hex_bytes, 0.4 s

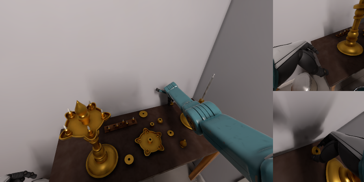R 252 588 611, -3 100 3, 67 0 74, 18, tips 15 24 124, 15 70 125, 6 44 64. L -381 522 103, 47 87 14, 28 0 -96, 48, tips 15 -4 125, 15 -90 126, 6 -44 74. Base. Head -18 38. Camera 643, 0 62 79, 100 0 0

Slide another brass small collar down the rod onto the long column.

8017EF7F5800800800F8280080080080080080080080D7F980B7FB7EB80080080080A800800800800800800800800800800800800800800
